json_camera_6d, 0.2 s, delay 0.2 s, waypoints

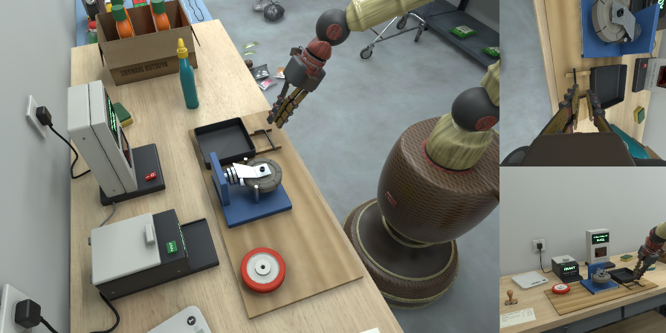R 74 -138 967, -45 69 57, -84 -9 -54, 14. Camera 754, -3 -64 -77
{"arm": {"position": [0.074, -0.138, 0.967], "rotation": [0.318, 0.720, -0.616, -0.836, -0.093, -0.541], "gripper": 0.014}}

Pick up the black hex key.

{"arm": {"position": [0.075, -0.125, 0.982], "rotation": [0.318, 0.720, -0.617, -0.837, -0.093, -0.540], "gripper": 0.014}}
